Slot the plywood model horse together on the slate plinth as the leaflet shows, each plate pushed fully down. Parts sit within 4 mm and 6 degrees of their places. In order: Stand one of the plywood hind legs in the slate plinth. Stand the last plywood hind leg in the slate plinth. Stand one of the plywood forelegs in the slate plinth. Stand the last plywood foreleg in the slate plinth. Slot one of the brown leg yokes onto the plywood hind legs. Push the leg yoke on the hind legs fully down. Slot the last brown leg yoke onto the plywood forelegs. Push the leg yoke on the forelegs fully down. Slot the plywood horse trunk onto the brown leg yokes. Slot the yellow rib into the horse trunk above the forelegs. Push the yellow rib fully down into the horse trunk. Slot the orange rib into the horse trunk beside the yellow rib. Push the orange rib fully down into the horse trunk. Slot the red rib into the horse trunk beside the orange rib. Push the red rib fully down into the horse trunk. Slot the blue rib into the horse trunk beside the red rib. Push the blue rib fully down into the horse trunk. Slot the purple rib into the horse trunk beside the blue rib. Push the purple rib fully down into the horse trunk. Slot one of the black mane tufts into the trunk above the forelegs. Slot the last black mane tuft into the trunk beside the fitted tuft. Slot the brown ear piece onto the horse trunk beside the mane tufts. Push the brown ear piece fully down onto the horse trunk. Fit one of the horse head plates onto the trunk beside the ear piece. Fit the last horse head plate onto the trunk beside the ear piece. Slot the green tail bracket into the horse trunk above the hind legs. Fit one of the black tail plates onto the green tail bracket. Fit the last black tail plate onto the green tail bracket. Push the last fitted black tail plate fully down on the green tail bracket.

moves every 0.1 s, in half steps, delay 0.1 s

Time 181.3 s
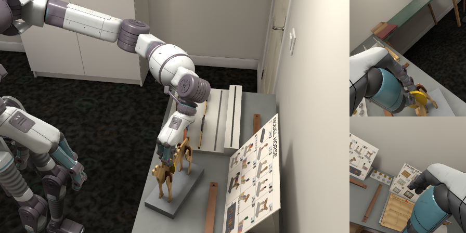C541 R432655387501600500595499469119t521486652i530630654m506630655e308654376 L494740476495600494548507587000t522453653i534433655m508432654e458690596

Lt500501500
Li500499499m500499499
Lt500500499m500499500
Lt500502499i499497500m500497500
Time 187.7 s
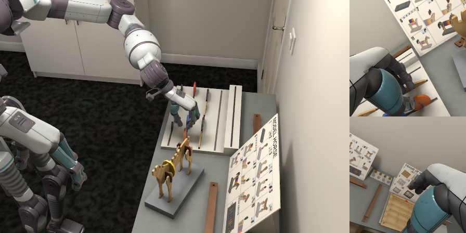C541 R432655387501600500595499469119t521486652i530630654m506630655e308654377 L508766548503600500402503517015t522460653i533425654m509425655e437695659

L500536500e496514496
L500518500
hold
L500500500
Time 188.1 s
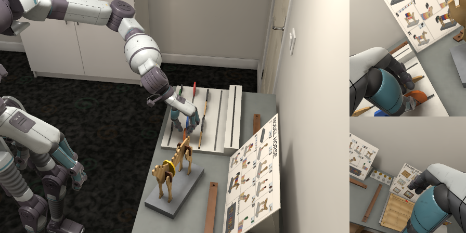C541 R432655387500600500595499469119t521486652i530630654m506630655e308654377 L508772548503600500402503517015t522460653i533425654m509425655e436698658

hold
hold
hold
L500502500t500496500i501502500m500504500
L500504500t500495500i501504500m500505500
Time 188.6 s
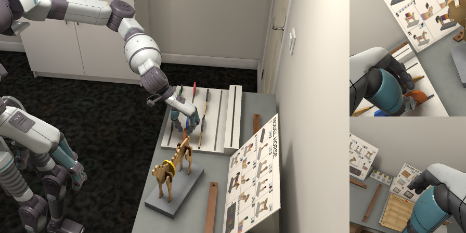C541 R432655387501600500595499469119t521486652i530630654m506630655e308654377 L508772548504600500402504517015t522460653i533425654m509425655e436698658

Lt500495500i500504500m500506500
Lt500495500i500504500m500506500
Lt499495500i500504500m500506500
Lt499500499i500504500m500501499
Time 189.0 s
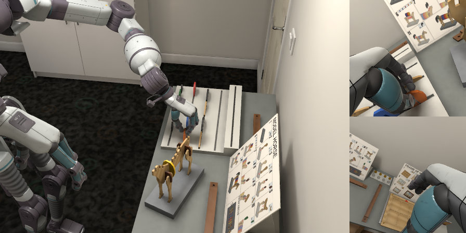C541 R432655387501600500595499469119t521486652i530630654m506630655e308654377 L508772548504600500402504517005t522455654i534429654m509431655e436698658

Lt500501499i500505500
Lt500492498i499502499m500505498
Lt502479494i498506497m499510496
Lt503469489i497510495m498514494
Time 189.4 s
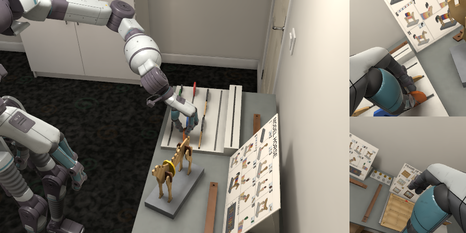C541 R432655387501600500595499469119t521486652i530630654m506630655e308654377 L508772548504600500402504517003t521456653i534432655m509432655e436698658

L500496500t504468487i497513494m498516492
L500478500
L500454500500502500500t504470487
L500426498500512500500
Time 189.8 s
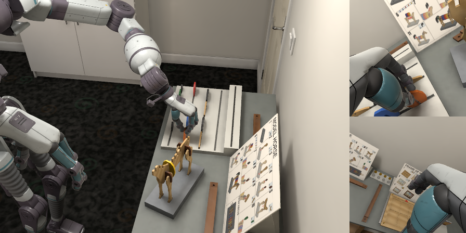C541 R432655387501600500595499469119t521486652i530630654m506630655e308654376 L508771548504600500402504517000t521452653i533432654m509432655e436698658

L498410494500522500500e507452522
L495404486500534500500e509444524
L495408480500544500500e509444522
L495418472498550502500e511452514
